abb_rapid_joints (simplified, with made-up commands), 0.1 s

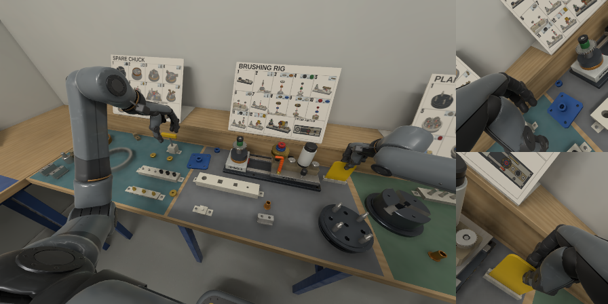R joints 88 84 -103 106 65 -39 57, 647 -323 962, 0 -1 -100, 100 1 0, 0, tips 16 39 123, 24 54 125, 6 54 124, -13 41 59. L joints 24 39 30 113 -132 112 172, 501 341 1091, 1 0 -100, -98 17 -1, 50, tips 17 -14 124, 27 -80 124, 6 -80 124, -13 -40 67. Torso joints 638. Base. Head 15 42. Camera 131 21 1400, 72 19 -67, 26 -97 0
T_ROB_R: MoveAbsJ [88.0,83.9,-103.2,106.5,65.4,-38.8,56.8], v10, fine, tool0;
T_ROB_R: g_MoveTo 0.0;
T_ROB_R: Set_thumb [16.5,38.9,123.4];
T_ROB_R: Set_index [24.1,53.8,125.0];
T_ROB_R: Set_middle [5.6,54.1,124.3];
T_ROB_R: Set_ring [-13.3,40.5,59.5];
T_ROB_L: MoveAbsJ [24.1,38.9,29.8,112.8,-132.4,112.1,172.4], v10, fine, tool0;
T_ROB_L: g_MoveTo 49.8;
T_ROB_L: Set_thumb [16.8,-13.6,123.5];
T_ROB_L: Set_index [26.6,-79.8,124.4];
T_ROB_L: Set_middle [5.6,-79.9,124.4];
T_ROB_L: Set_ring [-13.1,-40.4,66.6];
Set_torso [638.4];
Set_base [0.0,0.0,0.0];
Set_head [15.0,42.0];

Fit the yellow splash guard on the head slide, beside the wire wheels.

T_ROB_R: MoveAbsJ [89.8,85.1,-102.1,107.2,68.5,-41.0,54.3], v150, fine, tool0;
T_ROB_R: Set_thumb [18.8,57.4,116.0];
T_ROB_R: Set_index [23.1,42.1,120.1];
T_ROB_R: Set_middle [5.6,46.2,119.9];
T_ROB_R: Set_ring [-13.3,41.5,57.7];
T_ROB_L: Set_thumb [16.4,-12.9,123.2];
T_ROB_L: Set_index [26.1,-80.0,124.4];
T_ROB_L: Set_ring [-13.2,-40.4,66.7];
